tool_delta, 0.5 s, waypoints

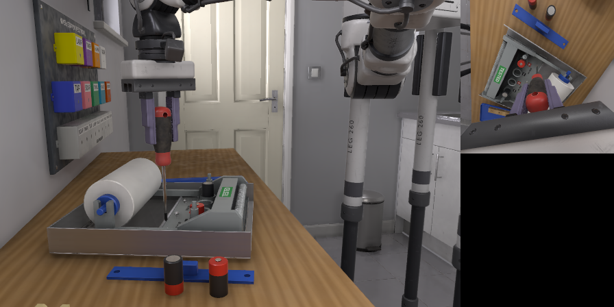R -115 87 627, 0 100 1, -77 1 -64, 31. Base. Camera 278, 0 19 98, 100 1 0

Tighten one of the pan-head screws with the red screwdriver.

R499499518500500524490 B500500500
